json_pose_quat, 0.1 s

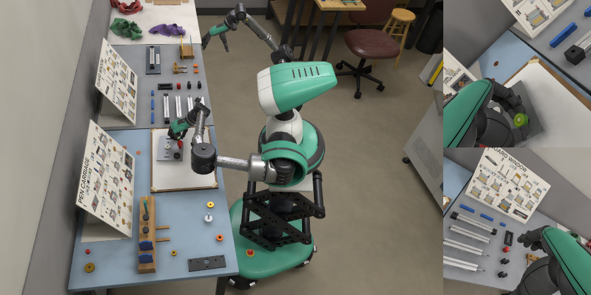R 404 -459 329, 0 1 -100, 100 0 0, 96, tips 15 -12 123, 21 106 124, 4 106 125, -13 107 122, -28 104 102. L 525 -107 33, 3 0 -100, -99 -14 -3, 16, tips 15 -31 124, 24 -62 125, 6 -63 125, -10 -43 56, -22 -42 51. Base. Camera 241 1089 1286, 4 -68 -73, -99 -12 6
{"right": {"position": [0.404, -0.459, 0.329], "rotation": [0.004, -0.707, -0.707, -0.001], "gripper": 0.096, "thumb": [0.015, -0.012, 0.123], "index": [0.021, 0.106, 0.124], "middle": [0.004, 0.106, 0.125], "ring": [-0.013, 0.107, 0.122], "little": [-0.028, 0.104, 0.102]}, "left": {"position": [0.525, -0.107, 0.033], "rotation": [0.011, -0.756, 0.655, -0.012], "gripper": 0.016, "thumb": [0.015, -0.031, 0.124], "index": [0.024, -0.062, 0.125], "middle": [0.006, -0.063, 0.125], "ring": [-0.010, -0.043, 0.056], "little": [-0.022, -0.042, 0.051]}, "base": [0.000, 0.000, 0.000]}

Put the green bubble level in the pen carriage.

{"left": {"position": [0.525, -0.106, 0.030], "gripper": 0.001, "thumb": [0.016, -0.042, 0.121], "index": [0.022, -0.055, 0.123], "middle": [0.006, -0.058, 0.124], "little": [-0.021, -0.041, 0.052]}}
